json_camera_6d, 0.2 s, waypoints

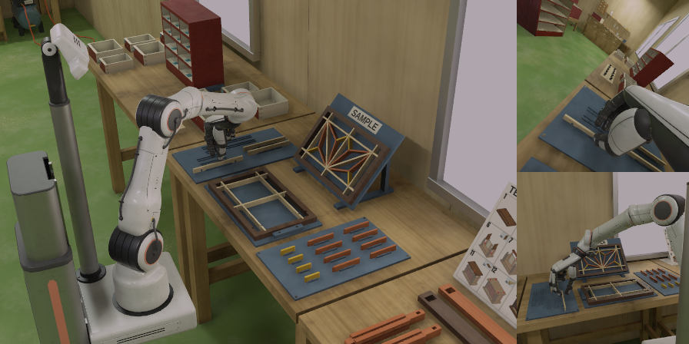R -140 -64 2411, -2 81 58, -47 -52 71, 12, tips 21 50 176, 33 83 178, 9 83 178, -14 58 93, -30 55 84. Base. Camera 1233, -2 -86 -51
{"arm": {"position": [-0.140, -0.064, 2.411], "rotation": [-0.884, 0.253, -0.392, -0.466, -0.523, 0.714], "gripper": 0.012, "thumb": [0.021, 0.050, 0.176], "index": [0.033, 0.083, 0.178], "middle": [0.009, 0.083, 0.178], "ring": [-0.014, 0.058, 0.093], "little": [-0.030, 0.055, 0.084]}, "base": [0.000, 0.000, 0.000]}

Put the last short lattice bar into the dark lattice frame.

{"arm": {"position": [-0.141, -0.062, 2.414], "rotation": [-0.885, 0.254, -0.390, -0.465, -0.530, 0.709], "gripper": 0.012, "thumb": [0.021, 0.050, 0.176], "index": [0.033, 0.083, 0.178], "middle": [0.009, 0.083, 0.178], "ring": [-0.014, 0.058, 0.093], "little": [-0.030, 0.056, 0.084]}, "base": [0.000, 0.000, 0.000]}
